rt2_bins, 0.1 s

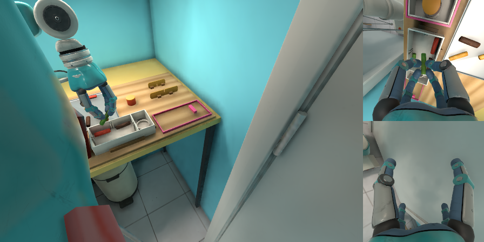R 188 -365 689, 73 16 -66, 38 -91 20, 126, tips 0 -73 123, 72 0 123, 0 72 123, -72 0 123. L 173 458 954, 3 -25 -97, -73 66 -19, 16, tips 0 14 123, 15 0 123, 0 -15 123, -15 0 123. Base. Head 52 43. Camera 126 65 1236, 45 57 -68, 78 -62 0

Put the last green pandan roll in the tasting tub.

0 128 128 128 128 128 128 0 128 128 128 128 128 128 128 128 128 128 128 128 134 121 123 125 121 109 253 128 128 128 128 128 128 128 128 128 128 128 128 128 128 128 128 128
